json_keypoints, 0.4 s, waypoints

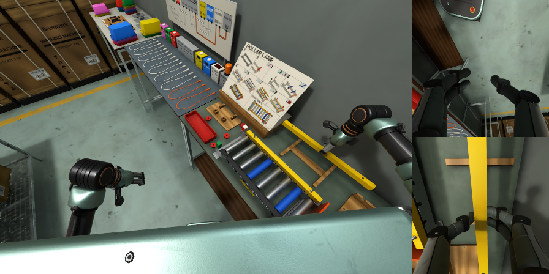R 415 -575 123, 0 -1 -100, 54 -84 1, 15, tips 0 -16 144, 12 16 146, -12 16 146. L 331 269 130, 21 0 -98, -15 99 -3, 36, tips 0 27 145, 12 -26 146, -12 -26 147. Base. Camera 124 -8 731, 55 -4 -83, -8 -100 0
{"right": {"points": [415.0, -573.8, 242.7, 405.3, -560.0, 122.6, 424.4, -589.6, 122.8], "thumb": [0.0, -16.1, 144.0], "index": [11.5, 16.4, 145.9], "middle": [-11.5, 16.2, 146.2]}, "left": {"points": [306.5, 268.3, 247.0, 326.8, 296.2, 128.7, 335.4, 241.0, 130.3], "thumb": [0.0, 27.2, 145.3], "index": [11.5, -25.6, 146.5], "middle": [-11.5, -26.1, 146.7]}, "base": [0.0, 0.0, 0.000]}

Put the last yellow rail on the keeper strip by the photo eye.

{"right": {"points": [390.7, -509.1, 247.8, 384.1, -499.8, 127.9, 396.4, -517.0, 127.8], "thumb": [0.0, 14.2, 126.1], "index": [11.5, -9.2, 134.2], "middle": [-11.5, -10.9, 133.1]}, "left": {"points": [306.3, 269.0, 246.9, 327.1, 296.5, 128.6, 335.1, 241.6, 130.3], "thumb": [0.0, 27.3, 145.2], "index": [11.5, -26.2, 146.4], "middle": [-11.5, -26.1, 146.6]}, "base": [-0.8, 0.5, 0.000]}
